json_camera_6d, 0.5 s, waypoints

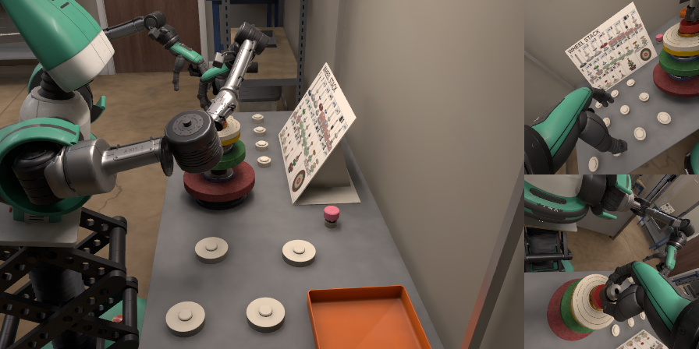R -119 -169 1253, 0 85 53, -83 -29 47, 28, tips 15 25 124, 24 68 125, 7 69 124, -10 40 59, -21 40 53. L -219 -274 1515, -1 92 38, -100 -2 3, 80, tips 15 1 124, 24 -94 125, 6 -95 125, -10 -40 66, -22 -39 59. Base. Camera 1574, 0 -85 -53
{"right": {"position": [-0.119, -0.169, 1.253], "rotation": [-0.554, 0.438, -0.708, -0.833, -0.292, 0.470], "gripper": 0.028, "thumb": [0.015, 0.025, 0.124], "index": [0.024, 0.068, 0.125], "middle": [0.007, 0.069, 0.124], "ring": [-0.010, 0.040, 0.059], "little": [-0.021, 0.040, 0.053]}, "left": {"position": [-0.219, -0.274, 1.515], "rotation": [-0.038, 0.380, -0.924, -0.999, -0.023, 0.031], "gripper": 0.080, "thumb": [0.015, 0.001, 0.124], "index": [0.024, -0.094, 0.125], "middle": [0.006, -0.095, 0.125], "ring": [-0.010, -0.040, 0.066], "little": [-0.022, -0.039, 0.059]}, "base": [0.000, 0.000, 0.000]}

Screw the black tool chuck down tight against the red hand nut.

{"right": {"position": [-0.119, -0.170, 1.252], "rotation": [-0.992, -0.069, 0.107, 0.128, -0.524, 0.842], "gripper": 0.014, "thumb": [0.017, 0.045, 0.119], "index": [0.023, 0.058, 0.122], "middle": [0.006, 0.060, 0.122], "ring": [-0.010, 0.041, 0.057], "little": [-0.021, 0.041, 0.051]}, "left": {"position": [-0.220, -0.274, 1.515], "rotation": [-0.037, 0.380, -0.924, -0.999, -0.023, 0.031], "gripper": 0.080, "thumb": [0.015, 0.001, 0.124], "index": [0.024, -0.094, 0.125], "middle": [0.006, -0.095, 0.125], "ring": [-0.010, -0.040, 0.065], "little": [-0.021, -0.040, 0.060]}, "base": [0.000, 0.000, 0.000]}
